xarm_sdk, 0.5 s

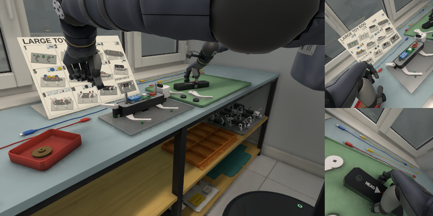R 492 -393 743, 0 0 -100, 69 -72 0, 62, tips 15 8 124, 24 86 126, 6 85 125, -10 40 66, -21 39 59. L 651 226 871, -11 -13 -99, -76 65 0, 12, tips 18 -28 107, 18 -66 108, 7 -43 74, -10 -40 66, -21 -39 60. Base. Camera 337 670 1024, 27 -89 -37, -96 -29 2
right.set_servo_cartesian([491.7, -392.8, 743.2, 179.9, 0.0, 43.7])
right.set_gripper_position(551)
right.move_thumb(15.0, 8.3, 124.4)
right.move_index(23.7, 85.7, 125.7)
right.move_middle(6.0, 85.3, 125.5)
right.move_ring(-9.9, 40.5, 66.0)
right.move_little(-21.4, 38.9, 59.4)
left.set_servo_cartesian([651.1, 225.5, 871.4, -179.8, -9.6, -130.7])
left.set_gripper_position(104)
left.move_thumb(17.8, -27.8, 106.8)
left.move_index(17.7, -65.8, 108.2)
left.move_middle(6.5, -43.3, 74.4)
left.move_ring(-9.9, -39.8, 66.0)
left.move_little(-21.0, -39.0, 59.5)
base.move(0.0, 0.0, 0.0)

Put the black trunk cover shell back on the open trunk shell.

right.set_servo_cartesian([491.8, -392.7, 743.7, 179.9, 0.0, 43.7])
right.set_gripper_position(326)
right.move_thumb(19.3, 59.7, 108.2)
right.move_index(21.5, 58.6, 120.6)
right.move_middle(6.0, 58.6, 117.3)
right.move_ring(-9.9, 40.5, 61.8)
right.move_little(-20.6, 39.9, 55.4)
left.set_servo_cartesian([651.2, 225.4, 871.3, -179.8, -9.6, -130.7])
left.set_gripper_position(105)
left.move_thumb(17.7, -28.2, 106.8)
left.move_index(17.2, -66.2, 108.1)
left.move_middle(6.5, -43.4, 74.6)
left.move_ring(-9.9, -39.9, 65.7)
left.move_little(-21.1, -39.2, 58.7)
